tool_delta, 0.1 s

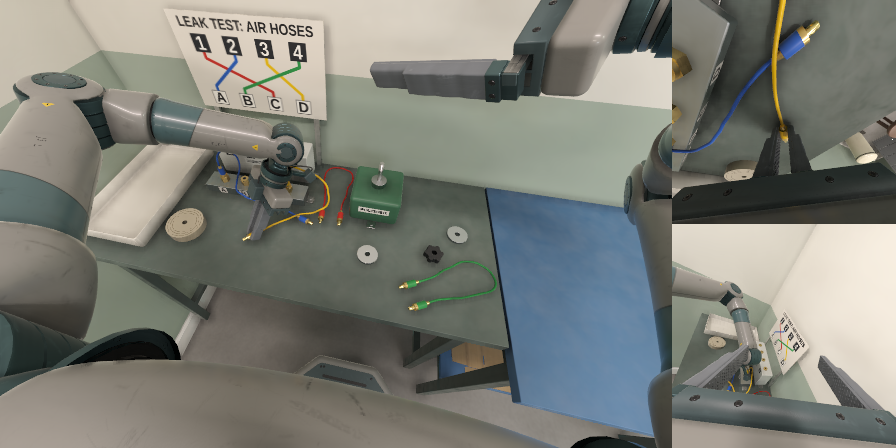R 88 102 335, -69 29 67, 54 -41 74, 128. L -214 560 369, -43 86 -27, 53 0 -85, 14. Camera 1397, 0 82 58, 100 0 0

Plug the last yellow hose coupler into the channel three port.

R500500500500500500500 L499499493501502499486
